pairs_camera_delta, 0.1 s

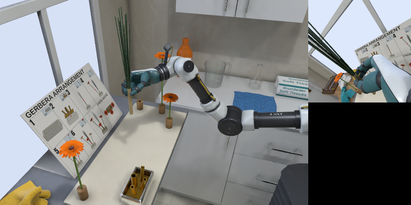R -84 -37 869, -36 70 -62, -93 -21 31, 7, tips 15 36 124, 23 58 126, 6 58 125, -10 43 56, -22 42 51. Base. Camera 759, 0 -82 -57

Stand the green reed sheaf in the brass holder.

position x=+6 y=+54 z=-19 rotation rx=-0.1 ry=-4.0 rz=-2.1 grip=-7 thumb thumb_x=+2 thumb_y=+17 thumb_z=-6 index index_x=-1 index_y=-8 index_z=-3 middle middle_x=+0 middle_y=-8 middle_z=-3 ring ring_x=+0 ring_y=+0 ring_z=+0 little little_x=+1 little_y=-1 little_z=+1
